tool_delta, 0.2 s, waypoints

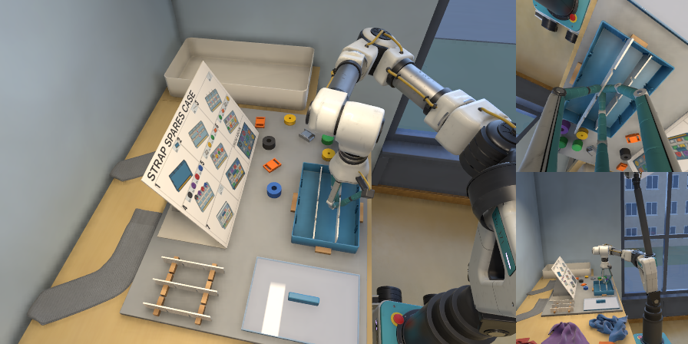R 184 737 470, 2 100 6, -98 1 22, 0, tips 0 -7 199, 4 3 199, -5 3 198. Base. Camera 816, -3 79 61, 100 3 0

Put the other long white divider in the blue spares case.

R500499507500501500515t500517493i485484491m516487492
